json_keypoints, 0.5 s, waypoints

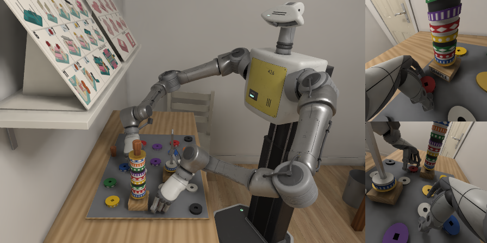R 656 -74 902, -31 15 -94, 54 84 -4, 39, tips 13 13 128, 16 89 130, 7 47 80, -11 44 71. L 652 149 876, 18 -29 -94, -79 -61 4, 30, tips 14 -18 125, 17 -80 124, 7 -47 77, -11 -44 69. Base. Camera 882 816 1569, -38 -82 -44, -92 40 5
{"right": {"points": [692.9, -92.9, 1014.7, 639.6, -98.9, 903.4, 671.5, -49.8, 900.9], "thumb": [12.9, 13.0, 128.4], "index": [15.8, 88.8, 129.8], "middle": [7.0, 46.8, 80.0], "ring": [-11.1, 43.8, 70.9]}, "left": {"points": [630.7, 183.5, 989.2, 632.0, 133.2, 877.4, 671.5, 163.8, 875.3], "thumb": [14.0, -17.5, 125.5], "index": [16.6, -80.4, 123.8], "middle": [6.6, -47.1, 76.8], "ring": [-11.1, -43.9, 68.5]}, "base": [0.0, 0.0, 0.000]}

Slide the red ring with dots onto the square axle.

{"right": {"points": [693.3, -92.9, 1014.4, 639.9, -99.1, 903.1, 672.0, -49.8, 900.6], "thumb": [12.8, 12.9, 128.4], "middle": [7.0, 47.4, 79.4], "ring": [-11.1, 44.0, 70.4]}, "left": {"points": [627.3, 180.5, 1020.1, 630.5, 134.7, 907.9, 659.1, 153.1, 906.4], "thumb": [15.0, -29.5, 121.5], "index": [17.7, -70.8, 120.8], "middle": [6.6, -47.1, 71.1], "ring": [-11.1, -44.9, 62.8]}, "base": [0.1, 0.0, 0.000]}
